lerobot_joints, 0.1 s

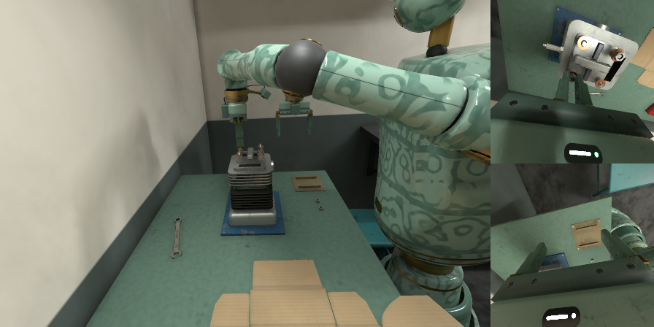R joints 123 68 -106 126 -115 109 -77, 398 -297 181, 0 0 -100, -99 -16 0, 104. L joints 119 -3 -104 58 -100 106 -142, 550 -36 227, 0 -1 -100, -23 97 0, 12. Torso joints 281. Base. Camera 380 678 458, 20 -90 -38, -98 -19 -6
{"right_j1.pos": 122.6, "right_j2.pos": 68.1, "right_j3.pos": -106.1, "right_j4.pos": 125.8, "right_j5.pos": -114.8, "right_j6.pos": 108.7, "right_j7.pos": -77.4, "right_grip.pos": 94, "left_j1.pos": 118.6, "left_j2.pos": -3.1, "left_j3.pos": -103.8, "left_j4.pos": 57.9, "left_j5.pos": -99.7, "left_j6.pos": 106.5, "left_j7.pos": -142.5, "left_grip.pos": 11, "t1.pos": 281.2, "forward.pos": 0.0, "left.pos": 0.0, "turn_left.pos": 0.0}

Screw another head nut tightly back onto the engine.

{"right_j1.pos": 122.6, "right_j2.pos": 68.0, "right_j3.pos": -106.1, "right_j4.pos": 125.7, "right_j5.pos": -114.8, "right_j6.pos": 108.7, "right_j7.pos": -77.4, "right_grip.pos": 94, "left_j1.pos": 119.0, "left_j2.pos": -3.3, "left_j3.pos": -104.8, "left_j4.pos": 57.7, "left_j5.pos": -98.5, "left_j6.pos": 106.0, "left_j7.pos": -164.6, "left_grip.pos": 20, "t1.pos": 281.1, "forward.pos": 0.0, "left.pos": 0.0, "turn_left.pos": 0.0}
